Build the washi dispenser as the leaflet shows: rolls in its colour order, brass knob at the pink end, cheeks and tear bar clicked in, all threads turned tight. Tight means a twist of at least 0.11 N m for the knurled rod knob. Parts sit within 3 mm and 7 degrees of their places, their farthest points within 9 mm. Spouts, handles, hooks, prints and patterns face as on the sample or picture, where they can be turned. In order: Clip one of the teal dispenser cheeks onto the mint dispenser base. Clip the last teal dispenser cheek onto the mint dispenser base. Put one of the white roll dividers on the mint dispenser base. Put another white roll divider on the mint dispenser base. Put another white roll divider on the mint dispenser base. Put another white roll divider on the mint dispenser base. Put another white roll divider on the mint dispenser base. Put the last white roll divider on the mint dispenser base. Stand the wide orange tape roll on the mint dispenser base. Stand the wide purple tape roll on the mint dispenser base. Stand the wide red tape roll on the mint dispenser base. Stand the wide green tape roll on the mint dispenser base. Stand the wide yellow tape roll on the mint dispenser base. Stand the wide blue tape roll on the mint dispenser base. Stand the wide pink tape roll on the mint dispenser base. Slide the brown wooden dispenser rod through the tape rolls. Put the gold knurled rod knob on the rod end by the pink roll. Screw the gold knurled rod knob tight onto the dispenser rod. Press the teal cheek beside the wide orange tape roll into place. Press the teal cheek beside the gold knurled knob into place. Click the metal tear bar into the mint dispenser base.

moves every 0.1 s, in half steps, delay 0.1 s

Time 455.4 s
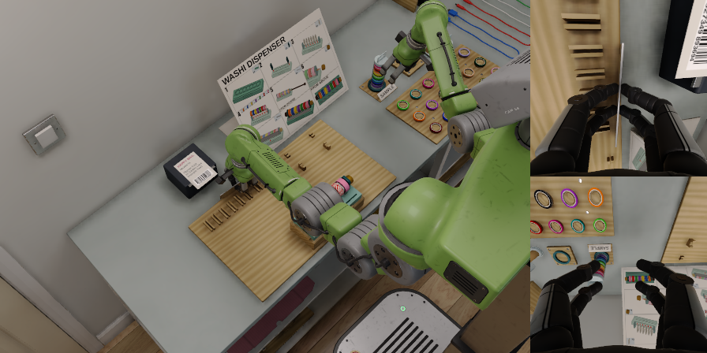C557 R579812544481596521427500432050t519467647i518533647m482533647r482466647e612781463 L461855477489598513436483575000t518508646i518494647m482493646r482507646e514776408

L500494498m500522488
L502478496
L506460494
L527444482502500500500
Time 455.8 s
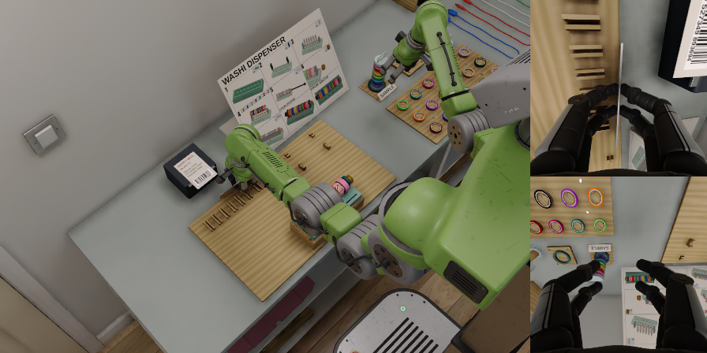C557 R579812544481596521427500432050t519467647i518533647m482533647r482466647e612781463 L461853477489598513436482575000t518507646i518494647m482493646r482506646e514776408

L554434468504498502500
L579434455504498502500
R502496496500500500500 L593436448504498502500
L598442443504500502500
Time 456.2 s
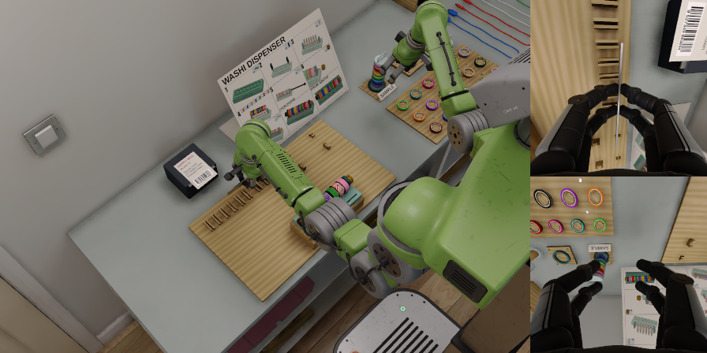C557 R579812545481596520427500432050t519467647i518533647m482533647r482466647e612781463 L471841472487598516435480574000t518507646i518494647m482493646r482506646e523781398

L598448443506500502500
L600452443504498502500
L602456441504498502500
L604462441504498500500
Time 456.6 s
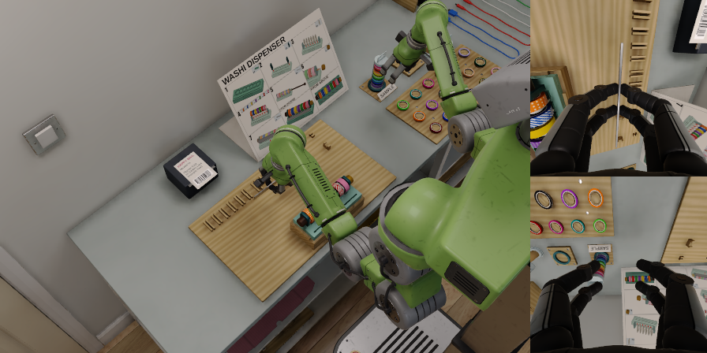C557 R579811544481596520427500432050t519467647i518533647m482533647r482466647e612781463 L491829460485597520435475572000t518507646i518494647m482493646r482506646e538785382

L606468439504500500500
L608478439504500502500
L608492439504498502500
Re500502500 L593518446504498500500e526498414
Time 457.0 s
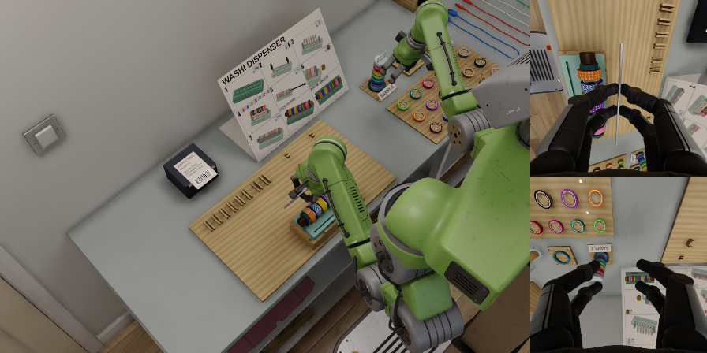C557 R579811544481596520427500431050t519467647i518533647m482533647r482466647e612781464 L512822448483596524435471571000t518507646i518494647m482493646r482506646e549786365

L573538457504500500500
L546546473504500500500
L525538484
L510522493
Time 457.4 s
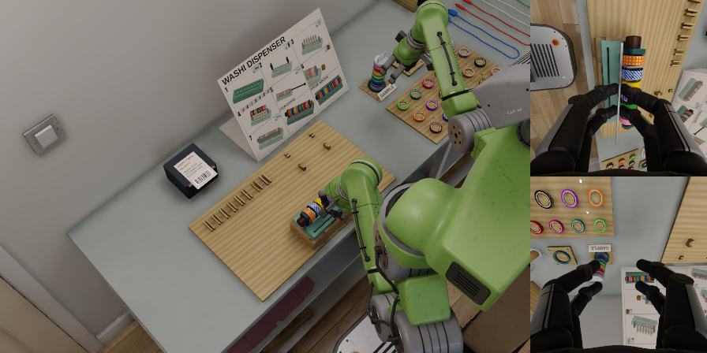C557 R579811544481596520427500432050t519467647i518533647m482533647r482466647e612781464 L528828440482595527435468569000t518507646i518494647m482493646r482506646e552787349

hold
hold
L502498496
R502498498
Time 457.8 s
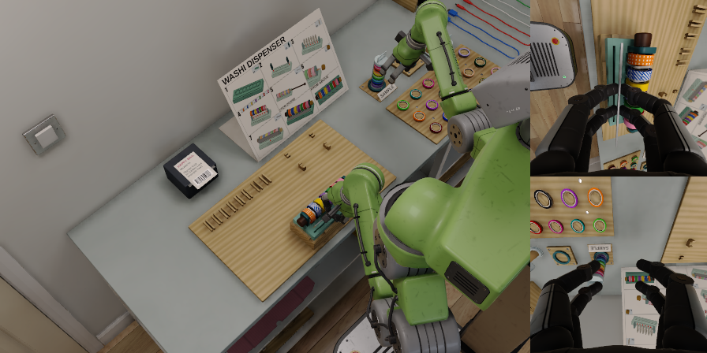C557 R579811544481596520427500432050t519467647i518533647m482533647r482466647e612781464 L529831439482595527435468569000t518507646i518494647m482493646r482506646e552788348

hold
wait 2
L502508500500498500500
L504518502
L504524502500498500500
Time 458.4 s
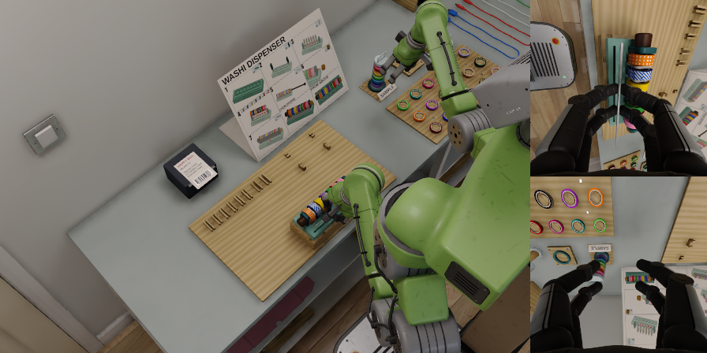C557 R579811545481596520427500432050t519467647i518533647m482533647r482466647e612781464 L529832439482595527435468569000t518507646i518494647m482493646r482506646e552788348

L504522502502498500500
L504520500
L502516500
L500512498
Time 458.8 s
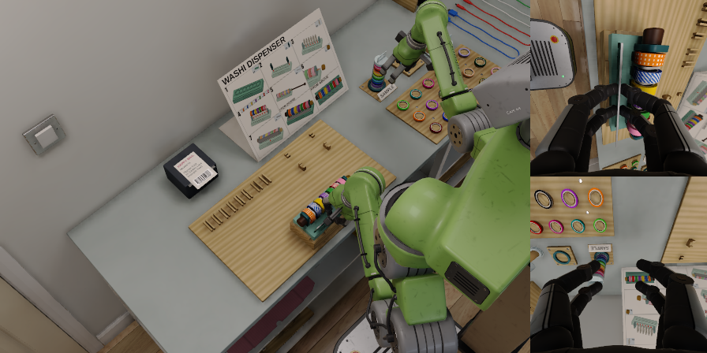C557 R579811545481596520427500432050t519467647i518533647m482533647r482466647e612781464 L530836440482594527434468568000t518507646i518494647m482493646r482506646e552790347

L498508496
L498504494500498500500
L498502494
L500502498496498502500
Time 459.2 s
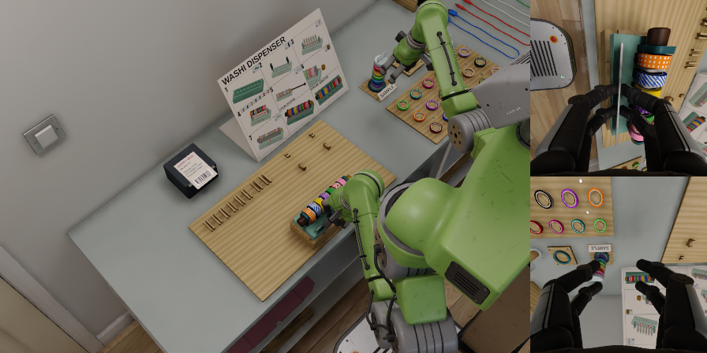C557 R579811545481596520427500432050t519467647i518533647m482533647r482466647e612781464 L529839440482595527433468567000t518507646i518494647m482493646r482506646e552790347

L500504500494498504500
L500506500496498506500
L500504498498498504500
hold
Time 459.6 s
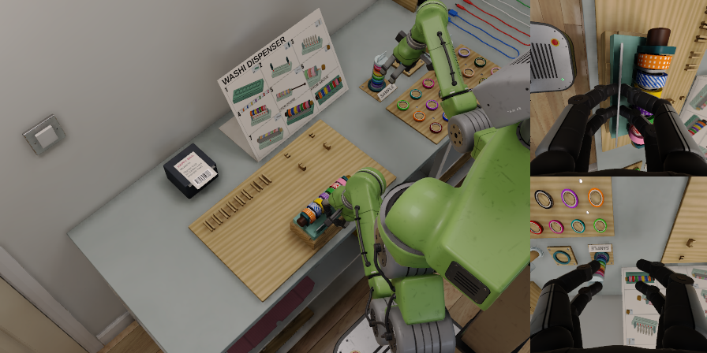C557 R579812545481596520427500432050t519467647i518533647m482533647r482466647e612781464 L529839440479595524433468567000t518507646i518494647m482493646r482506646e552790349

hold
Lt500487494i500519490m500517491r500483491
Lt500496498i500507497m500506497r500494497
Lt500501500i500499500m500499500r500501500
Lt500501500i500499500m500499500r500501500
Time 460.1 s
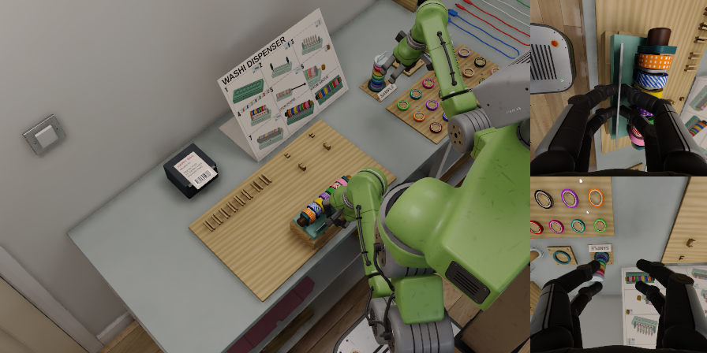C557 R579811545481596520427500432050t519467647i518533647m482533647r482466647e612781464 L529840440478595524433468567000t518508646i518494647m482493646r482507646e551790349

Lt500501500i500499500m500499500r500501500
Lt500502500i500498500m500498500r500502500
Lt500503499i500498499m500498499r500503499
Lr500502500
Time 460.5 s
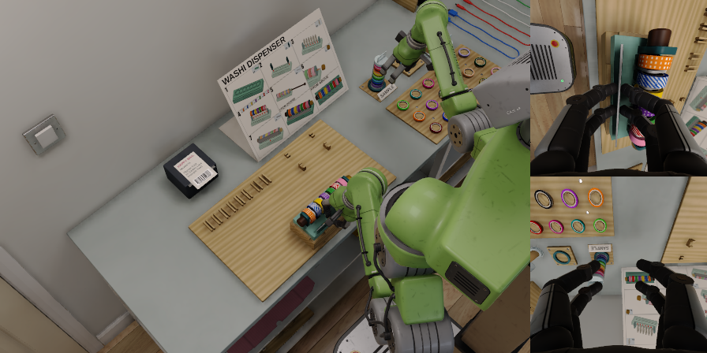C557 R579811545481596520427500432050t519467647i518533647m482533647r482466647e612781464 L529840440478595524433468567003t518510647i518491647m482490646r482509646e551790349

Lt500501500i500497500m500499500r500502500
Lm500499501
Lm500499501
hold
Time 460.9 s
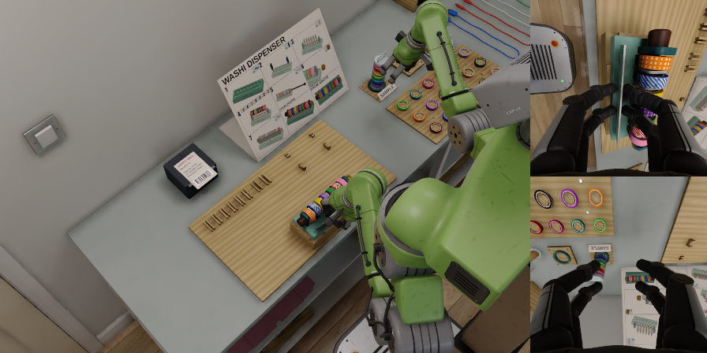C557 R579811545481596520427500432050t519467647i518533647m482533647r482466647e612781464 L529840440478595524433468567008t518512646i518489647m482489646r482512646e551790349

hold
L502494502500500502500
L504490506500502504500
L507488510502502504500
L507488508502502502500
